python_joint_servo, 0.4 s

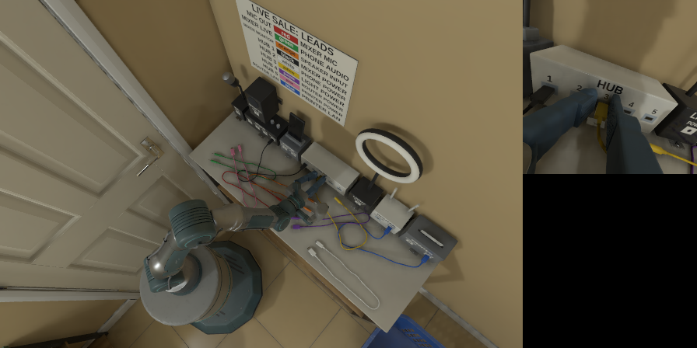R joints 40 30 121 152 49 9, 602 -371 904, 91 -31 -26, -31 -95 7, 20. Torso joints 20. Base. Camera 188 -495 2046, 27 28 -92, 45 -88 -14
arm.servo_j([0.705, 0.521, 2.119, 2.655, 0.857, 0.165])
arm.gripper.move(0.020)
torso.move(0.020)
base.move(0.000, 0.000, 0.000)

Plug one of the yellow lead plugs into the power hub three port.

arm.servo_j([0.726, 0.579, 2.126, 2.634, 1.007, 0.136])
